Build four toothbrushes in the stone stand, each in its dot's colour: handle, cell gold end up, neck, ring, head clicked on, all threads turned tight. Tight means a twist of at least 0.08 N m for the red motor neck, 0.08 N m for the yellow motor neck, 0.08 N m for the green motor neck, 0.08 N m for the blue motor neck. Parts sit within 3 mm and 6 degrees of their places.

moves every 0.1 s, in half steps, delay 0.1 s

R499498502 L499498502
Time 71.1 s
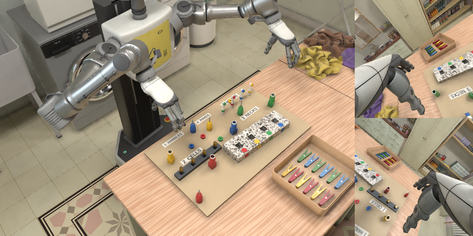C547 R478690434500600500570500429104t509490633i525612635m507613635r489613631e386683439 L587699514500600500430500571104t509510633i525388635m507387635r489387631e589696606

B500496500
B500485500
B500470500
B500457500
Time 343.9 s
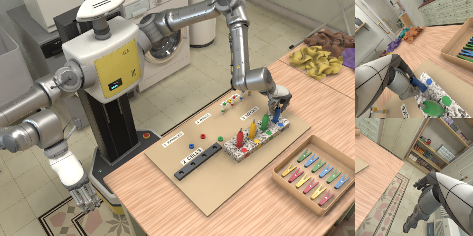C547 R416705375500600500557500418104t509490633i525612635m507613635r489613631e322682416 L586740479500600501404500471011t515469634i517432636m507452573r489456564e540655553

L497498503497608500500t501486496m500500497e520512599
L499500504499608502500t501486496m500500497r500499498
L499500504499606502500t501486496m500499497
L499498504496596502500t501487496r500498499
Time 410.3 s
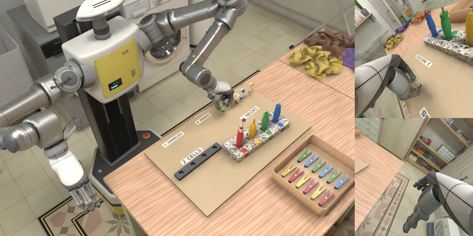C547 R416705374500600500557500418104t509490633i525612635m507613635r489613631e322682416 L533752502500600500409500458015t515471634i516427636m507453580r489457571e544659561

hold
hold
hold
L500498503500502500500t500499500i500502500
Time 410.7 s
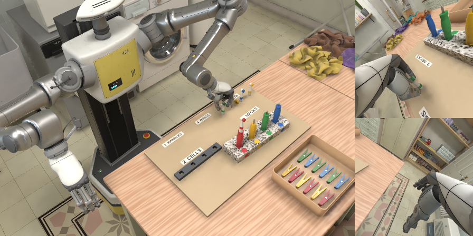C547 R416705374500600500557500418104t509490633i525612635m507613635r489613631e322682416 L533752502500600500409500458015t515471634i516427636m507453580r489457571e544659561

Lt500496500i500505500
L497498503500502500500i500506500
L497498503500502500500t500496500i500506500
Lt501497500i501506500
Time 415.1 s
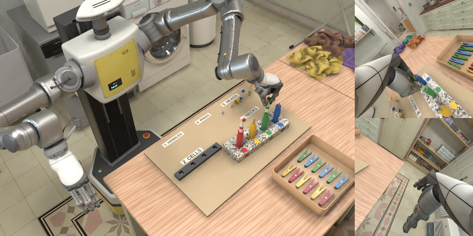C547 R416705375500600500557500418104t509490633i525612635m507613635r489613631e322682416 L571717470503600502408504460000t516463634i518442636m507452568r489453560e537651548

L502512504t504474490i504525488
L500514503t505471488i503528486
L500500503500500500500t505470488i505526487
Lt504471488
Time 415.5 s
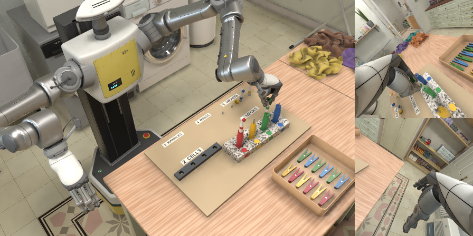C547 R416705375500600500557500418104t509490633i525612635m507613635r489613631e322683416 L571717470504600501411504455000t516464634i518443635m507452568r489453560e537652546

Lt504471488
hold
hold
hold
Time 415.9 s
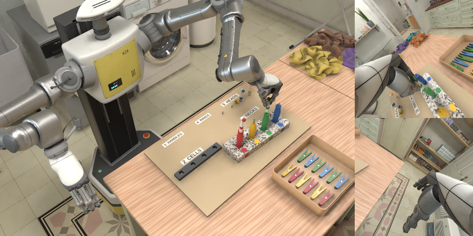C547 R416705375500600500557500418104t509490633i525612635m507613635r489613631e322683416 L571717470504600501411504455000t516463634i518443636m507452568r489453560e536651546

L502496504502500501500
L502490504
L500490503t504474490i504524489
Lt503482494i502516494
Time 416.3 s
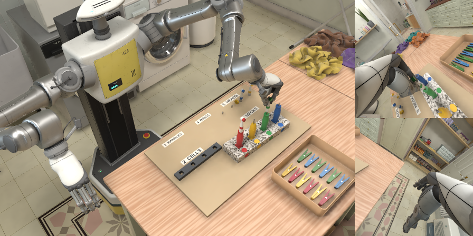C547 R416705374500600500557500418104t509490633i525612635m507613635r489613631e322683416 L572716470503600502411504454000t516463634i518442636m507452568r489453560e536651546

L499496504t503486496i502512496
Li502513495
L500498503t503487496
hold
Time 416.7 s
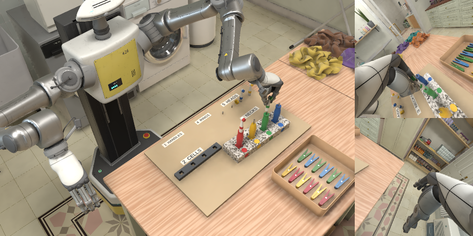C547 R416705375500600500557500418104t509490633i525612635m507613635r489613631e322682416 L572715470503600502411504455000t516463634i517441636m507452568r489453560e536651546

hold
hold
L500498503497500500500
L500500503
L500502503498496499500
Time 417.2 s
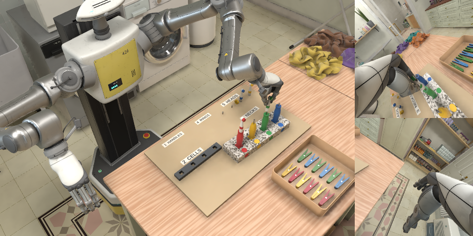C547 R416705374500600500557500418104t509490633i525612635m507613635r489613631e322682416 L572715470503600501411503455000t516463634i517441636m507452568r489453560e536651546

L500504503498490499500
L500504503500484500500
L500504503500482500500
L499502504500480500500
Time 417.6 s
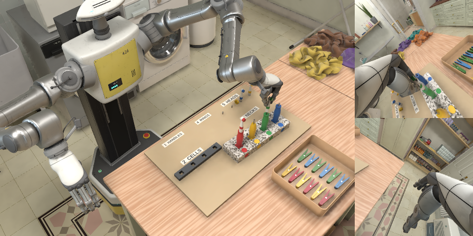C547 R416705375500600500557500418104t509490633i525612635m507613635r489613631e322682416 L572716470503600501415504448000t516463634i517441636m507452568r489453560e536652545

L497502503500480500500
L499502502500482500500
L500504503500486500500
L502504504500492500500
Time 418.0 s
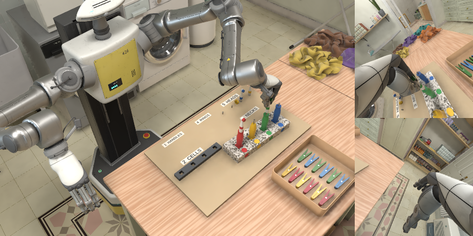C547 R416705374500600500557500418104t509490633i525612635m507613635r489613631e322682416 L572717470503600502423504437000t516463634i517441636m507452568r489453560e535653541

L499504504500496500500
L499504504
L500504503
Lt503486495i503516494
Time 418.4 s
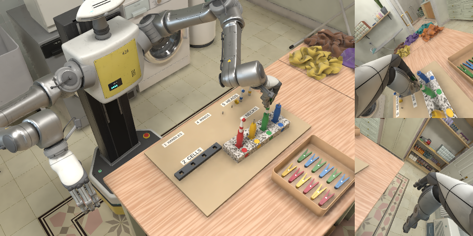C547 R416705375500600500557500418104t509490633i525612635m507613635r489613631e322682416 L572718470503600502425504434000t516463634i517441636m507452568r489453560e535654540

Lt503483494i504519492
Lt503480493i504521491
Lt503478492i502524489
Lt505471488i502530485
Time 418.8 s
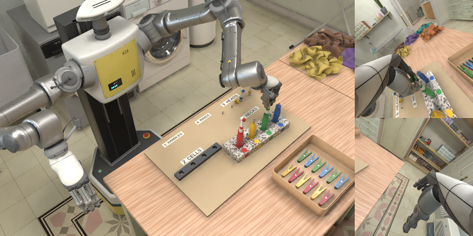C547 R416705375500600500557500418104t509490633i525612635m507613635r489613631e322682416 L572718470503600502425504434000t516462634i520441636m507452568r489453560e535654539

L499502504t505466485i506534482
L501504506502500501500t505466484i507534481
L501508506t505466484
L500514503t505466484
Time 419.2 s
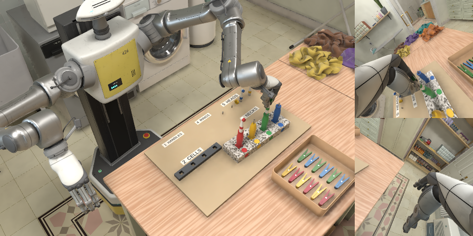C547 R416705375500600500557500418104t509490633i525612635m507613635r489613631e322682416 L572718470503600503425504434000t516462634i518442636m507452568r489453560e535654539

L500516503t505467484
L500514503t505467484
L499516504t505467484
L499518504t505467485
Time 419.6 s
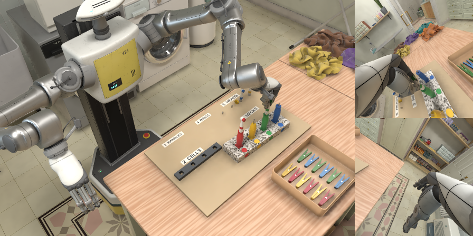C547 R416705375500600500557500418104t509490633i525612635m507613635r489613631e322682416 L572720470503600502425504434000t517462634i518442636m507452568r489453560e535655539

L500522503t505467485
L502524504t505467485
L502524504t505467485
L500520503t504467485
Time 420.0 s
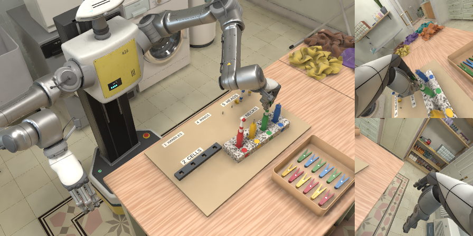C547 R416705375500600500557500418104t509490633i525612635m507613635r489613631e322683416 L572721470503600502425504434000t517462634i518442636m507452568r489453560e536656539

Lt504467485
Lt504467485
Lt504467485
L502520504t504467485
Lt503474490i505527487
L502510504t501491498i502510497e498502496
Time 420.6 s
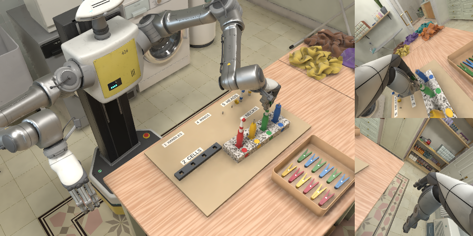C547 R416705375500600500557500418104t509490633i525612635m507613635r489613631e322683416 L572721470503600502425504434000t517462634i518442636m507452568r489453560e536656539

L500500503500502503500t500501500i500499500e495494496
L500498503
L499496504500504500500t500500499
Lt500500499i500500499
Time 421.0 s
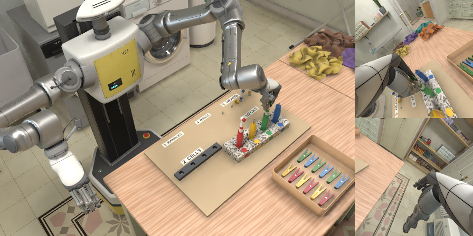C547 R416705374500600500557500418104t509490633i525612635m507613635r489613631e322683416 L572721470502600502424503435002t516464634i518439636m507452568r489453560e535654539

Lt500502500i500498500
L500496503500502500500t499506500i499492499m500501503r500501503
L500496503t498509500i498488499m500500505r500503506
L500496503500502500500m500503506r500503507
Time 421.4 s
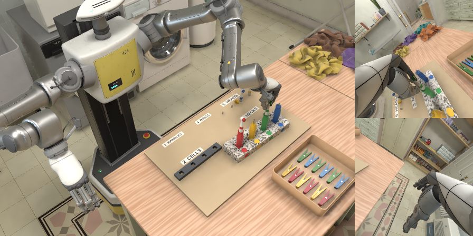C547 R416705375500600500557500418104t509490633i525612635m507613635r489613631e322682416 L572720470503600503423504437008t516468634i517435635m507452570r489454562e535654540

L499492504500502500500t499503500i499495500m500501507r500502507
L499480504t500499501m499499504
L499462504499502502500m499499504r500500503
L496442512499504502500
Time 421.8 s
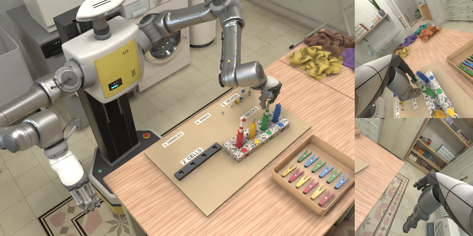C547 R416705374500600500557500418104t509490633i525612635m507613635r489613631e322682416 L572718470503600503422504438016t515473634i516427635m507453577r489457570e535653540

L493434528498506499500t500499500
L485468560500512500500m500500502
L476514586499518502500
L473546599497522503500e526498604
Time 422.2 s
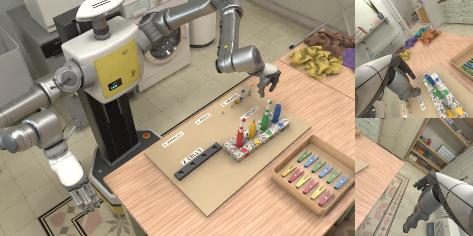C547 R416705374500600500557500418104t509490633i525612635m507613635r489613631e322682416 L569709478503600502418503443015t515472634i516427635m506454579r489457571e535648549

L473552599500522503500
L472554598500522503500
L470556597500522503500
L472556598499522504500
